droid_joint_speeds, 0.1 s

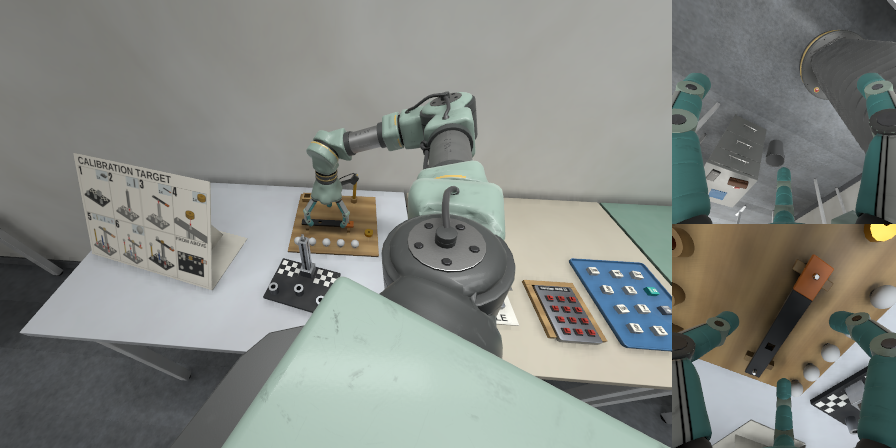R joints 78 82 -102 98 -117 78 58, 372 -528 63, 0 0 -100, -46 89 0, 97, tips 0 -56 147, 49 28 147, -49 28 147. L joints 124 56 -87 117 -111 138 -76, 360 273 430, 0 0 -100, 0 -100 0, 142, tips 0 82 147, 71 -41 147, -71 -41 147. Torso joints 413. Base. Head -59 48. Camera 65 -68 646, 34 -57 -75, -86 -52 0

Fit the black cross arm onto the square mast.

[-0.12, -0.09, -0.04, -0.06, 0.03, -0.19, 0.11, 0.39, 0.000, 0.077, 0.002, -0.067, -0.038, 0.001, 0.065, -0.044, -0.001, 0.00, 0.00, 0.00, 0.00, 0.00, 0.00, 0.00, 0.00, 0.000, 0.000, 0.000, 0.000, 0.000, 0.000, 0.000, 0.000, 0.000, 0.000, 0.000, 0.000, 0.00, 0.00, 0.00]
